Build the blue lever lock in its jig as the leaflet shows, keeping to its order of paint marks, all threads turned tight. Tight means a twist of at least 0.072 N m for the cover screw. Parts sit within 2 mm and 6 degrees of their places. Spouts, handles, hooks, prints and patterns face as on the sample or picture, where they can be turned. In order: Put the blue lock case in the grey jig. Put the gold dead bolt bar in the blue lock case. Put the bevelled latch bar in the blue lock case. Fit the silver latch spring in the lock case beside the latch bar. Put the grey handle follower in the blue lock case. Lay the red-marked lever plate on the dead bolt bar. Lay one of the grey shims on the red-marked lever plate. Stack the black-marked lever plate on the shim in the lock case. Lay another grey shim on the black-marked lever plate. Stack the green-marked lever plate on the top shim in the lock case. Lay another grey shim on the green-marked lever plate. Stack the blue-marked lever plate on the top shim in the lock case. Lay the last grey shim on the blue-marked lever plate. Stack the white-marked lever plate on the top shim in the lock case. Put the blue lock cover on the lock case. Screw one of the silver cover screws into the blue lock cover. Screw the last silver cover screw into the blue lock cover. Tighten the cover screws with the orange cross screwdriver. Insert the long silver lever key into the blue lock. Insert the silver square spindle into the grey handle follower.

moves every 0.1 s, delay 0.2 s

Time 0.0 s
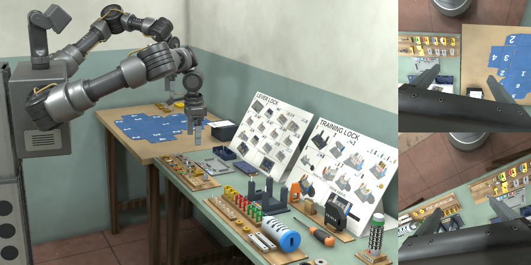C518 R496648678500600500475500597110e470567624 L468633788500600500475500597110e408553805

hold
B501500504
B504500513
B508500527
L500501502 B512500540
R501500504 B515501551
L499501503 B517501560
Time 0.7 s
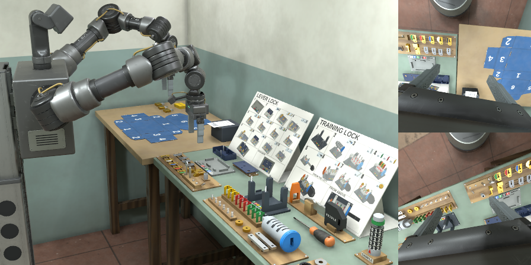C518 R498648686500600500470500595110e474567629 L464632794500600500470500595110e405553807

R499500502 B519501567
B521501571
B522502575
L500500500 B523502577
B522502572
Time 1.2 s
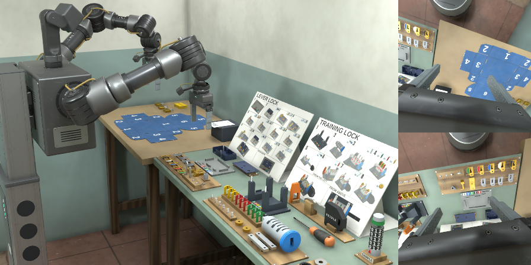C518 R502648727500600500448500585110e492567663 L443633823500600500448500585110e384553820

B520501567
B518501560
B515501552
B512501543
B509501530
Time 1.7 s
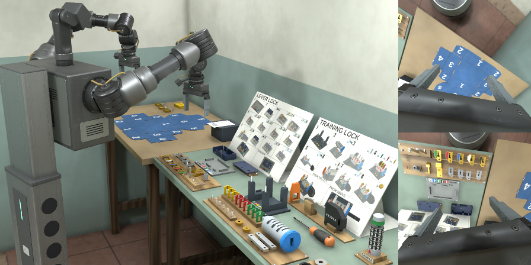C518 R496648768500600500428500569110e502567705 L414633846500600500428500569110e357553828

R500499498 L501499499 B505500516
R502499497 L502499498
hold
hold
R499500500
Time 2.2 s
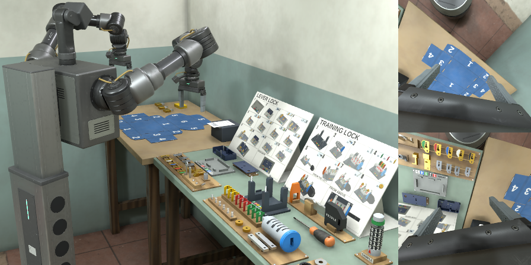C518 R493648780500600500423500563110e503567721 L404633852500600500423500564110e347553829

hold
hold
hold
L501499499
hold
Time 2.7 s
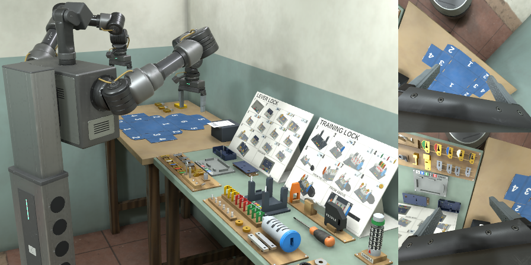C518 R492648780500600500423500563110e504567720 L404633852500600500423500564110e347553829

hold
R506507501500494500460e500499500
R514515501500487500460e500500500
R524523500500479500460e502505500
R529528501500474500467e504511502
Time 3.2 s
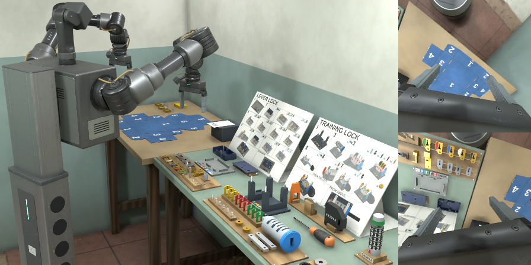C518 R494649780500600500419500559108e504567720 L405633851500600500423500564110e347553829

R532531502500472500500e507518503
R532533502500471500500
R532533501500471500500
R532532502501470499500
R532532502501470499500e507529504
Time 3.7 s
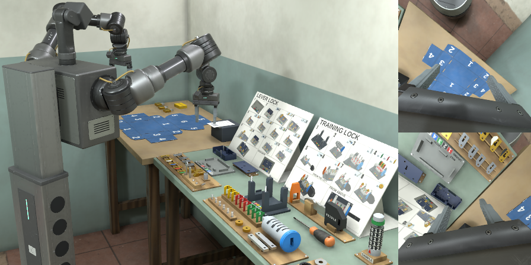C518 R509665781499600499401499516067e506574722 L405633851500600500423500564110e347553829

R532532502500471500500e506533505
R529531501500474500500e503532508
R524527502500478499500e500526508
R515522501500485499500e500520505
R507515500500492500500e501515502
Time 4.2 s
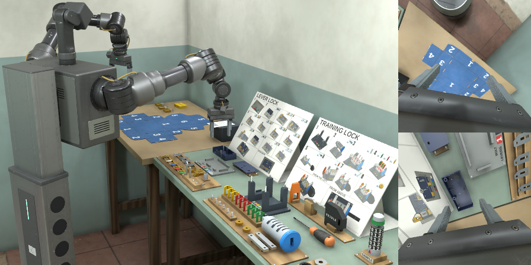C518 R525681782499600500406499467067e508588726 L405633851500600500423500564110e347553829

R502508500
hold
hold
hold
R499508499
R499517499501500499500
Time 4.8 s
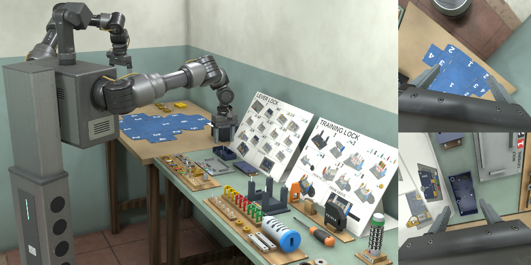C518 R528687782500600499410499457067e507595728 L405633851500600500423500564110e347553829

R499523499
R500522499
R500518499
R499512500
R499507500
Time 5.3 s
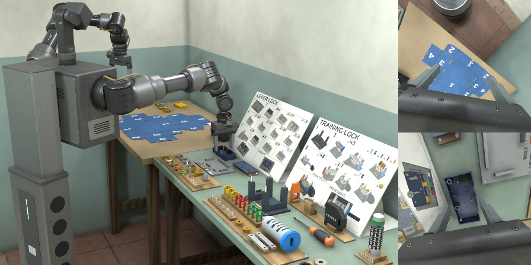C518 R528696781500600500410500457067e508600727 L405633851500600500423500564110e347553829

R500503500
hold
hold
R500500500500500500480
hold
hold
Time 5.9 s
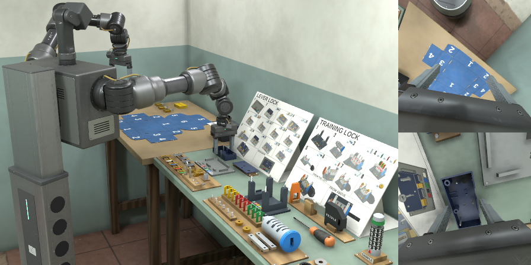C518 R528698781500600500410500457067e508603728 L405633851500600500423500564110e347553829

hold
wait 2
R500498500
R500490499
R499480497
R496475485
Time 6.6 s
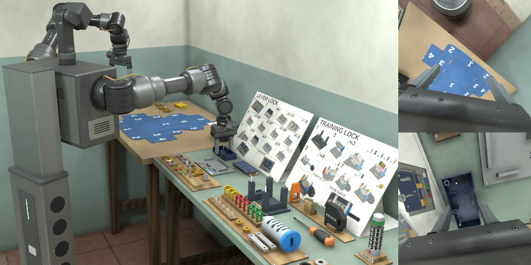C518 R528698781500600500410500457058e508603728 L405633851500600500423500564110e347553829

R491477471
R488485459e524479457
R487494453
R487499451
R487499454
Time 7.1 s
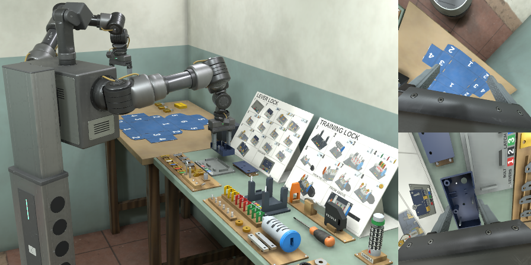C518 R524689769501600501410501457058e515594716 L405633851500600500423500564110e347553829

R488500459
R490502466
R493506478
R496508489
hold
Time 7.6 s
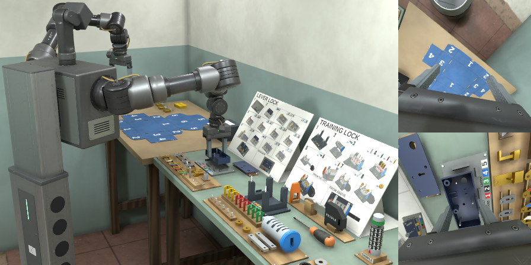C518 R519690748501600501410501457058e524592695 L405633851500600500423500564110e347553829

R500501499
hold
hold
hold
R499500501
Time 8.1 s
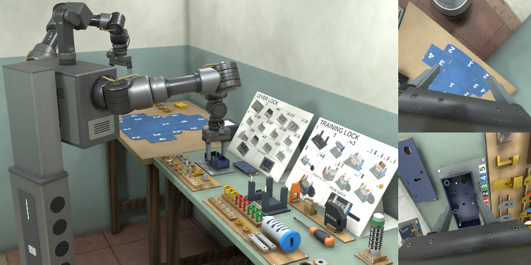C518 R518692746500600500410500457058e525594693 L405633851500600500423500564110e347553829

R499501501500501500500
R499503501
R499503500e499500503
R499504500e499501504
R500504500e500500501
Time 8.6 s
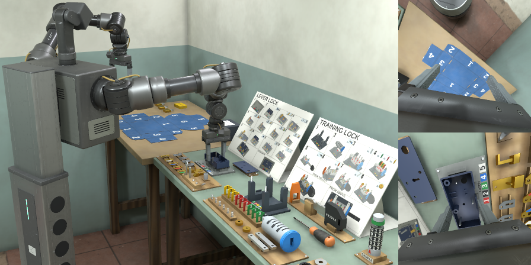C518 R518694747500600500409500458058e525594693 L405633851500600500423500564110e347553829

R500504500
R500504499
R499503499
hold
R500500500500500500510
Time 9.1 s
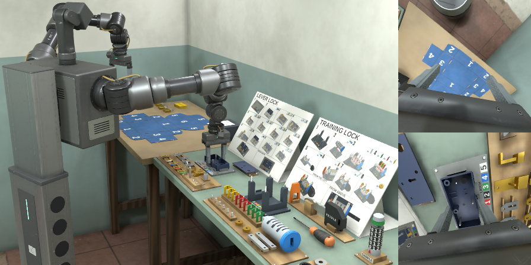C518 R518696747500600500409500458058e525595694 L405633851500600500423500564110e347553829

R500500500500500500509
hold
hold
hold
hold
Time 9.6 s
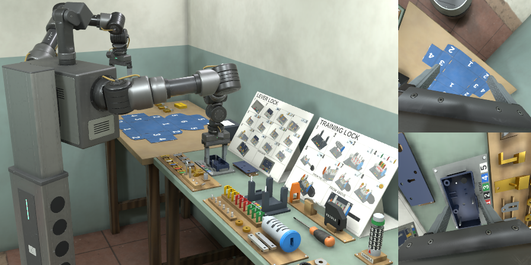C518 R518697747500600500409500458067e525596694 L405633851500600500423500564110e347553829

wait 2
R500487500
R499475499500498500465
R491471494500486500500
R481475487500473500500
R475484483500462500500e499483490
R472494481499457500500
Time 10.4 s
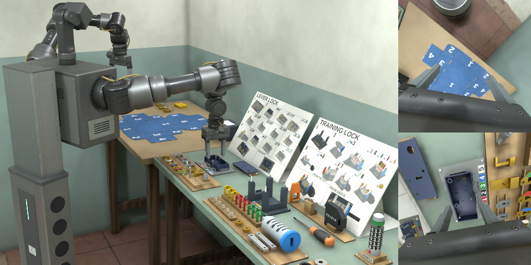C518 R517689746500600500413500451053e525591692 L405633851500600500423500564110e347553829

R470500480499454500500
R470501480500454500500
R470500480500453500500e500496496
R470500480499454500500e499496501
R472501481499458500500e500497501
